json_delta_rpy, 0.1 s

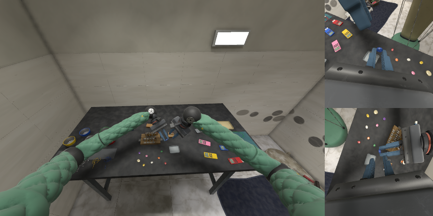R 583 -61 222, 13 41 -90, 70 61 37, 24. L 607 -21 152, -61 -52 -60, -44 85 -29, 16. Camera 150 0 771, 79 0 -61, 1 -100 0

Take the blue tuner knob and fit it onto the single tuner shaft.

{"right": {"position": {"x": 0.2, "y": 0.4, "z": -0.4}}, "left": {"position": {"x": 4.7, "y": -9.4, "z": 3.9}, "rotation": {"roll": -2.7, "pitch": 2.6, "yaw": -0.5}, "grip": 0.10}}
